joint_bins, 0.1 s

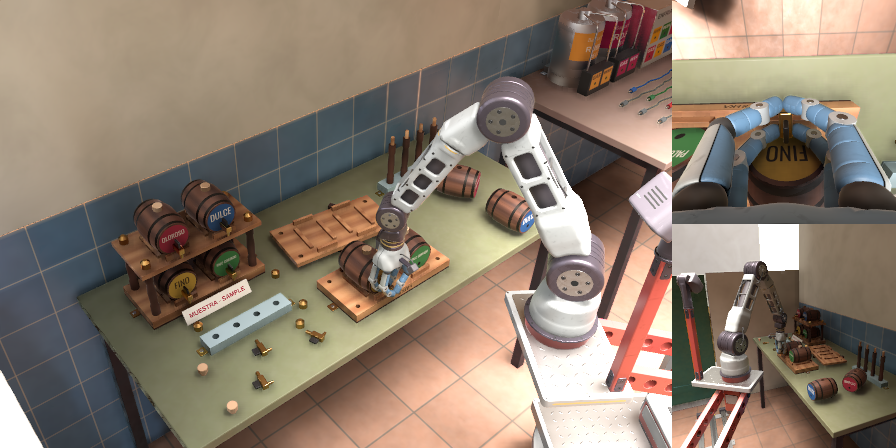R joints 21 25 126 0 29 -57, 698 -153 69, -1 1 -100, 81 58 0, 0, tips 18 -8 144, 18 7 144, -18 15 147, -18 -12 147. Torso joints 366. Base. Camera 925 1134 1329, -5 -78 -63, -100 6 0

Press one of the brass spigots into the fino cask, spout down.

127 127 130 128 127 129 0 128 131 125 128 123 123 128 123 122 128 134 122 128 128 128 128
